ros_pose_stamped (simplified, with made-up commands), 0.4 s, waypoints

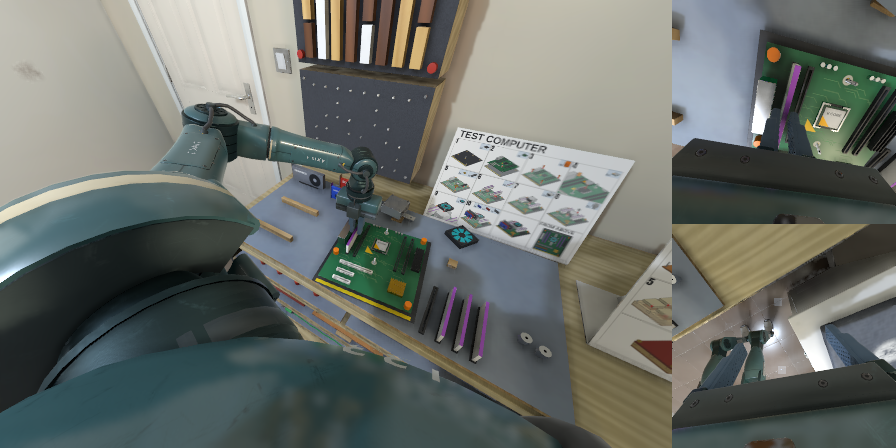R 362 -380 216, 0 0 -100, 0 -100 0, 110. L 446 348 79, 0 0 -100, 37 -93 0, 13. Base. Head 46 44. Camera 86 59 545, 50 51 -70, 72 -69 0
right_pose: {position: {x: 0.3619, y: -0.3804, z: 0.2161}, orientation: {x: -1.000, y: 0.000, z: 0.000, w: 0.000}}
right_gripper: {position: 0.1100}
left_pose: {position: {x: 0.4455, y: 0.3476, z: 0.0786}, orientation: {x: -0.983, y: -0.186, z: -0.002, w: 0.002}}
left_gripper: {position: 0.0126}
base: {forward: 0.0000, left: 0.0000, turn_left: 0.000}
head: {pan: 0.805, tilt: 0.775}

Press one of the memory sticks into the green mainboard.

right_pose: {position: {x: 0.3622, y: -0.3805, z: 0.2164}, orientation: {x: -1.000, y: 0.000, z: 0.000, w: 0.000}}
left_pose: {position: {x: 0.4454, y: 0.3476, z: 0.0948}, orientation: {x: -0.983, y: -0.181, z: -0.002, w: 0.001}}
base: {forward: 0.0002, left: -0.0002, turn_left: -0.001}
head: {pan: 0.802, tilt: 0.775}
